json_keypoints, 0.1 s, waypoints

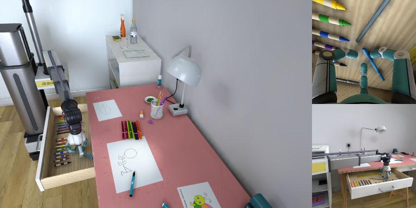R 187 -846 643, -5 -5 -100, 96 -28 -3, 33, tips 0 -24 132, 21 12 133, -21 12 133. Camera 283 -1694 1510, 32 76 -56, 94 -35 6
{"arm": {"points": [193.0, -839.7, 762.4, 161.5, -838.6, 643.7, 212.2, -853.6, 641.9], "thumb": [0.0, -24.3, 132.3], "index": [21.3, 12.1, 132.9], "middle": [-21.3, 12.2, 132.8]}}

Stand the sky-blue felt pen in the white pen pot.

{"arm": {"points": [192.8, -840.3, 754.3, 161.9, -838.7, 635.4, 211.9, -853.8, 633.7], "thumb": [0.0, -24.1, 133.2], "index": [21.1, 11.9, 132.8], "middle": [-21.6, 11.9, 132.3]}}
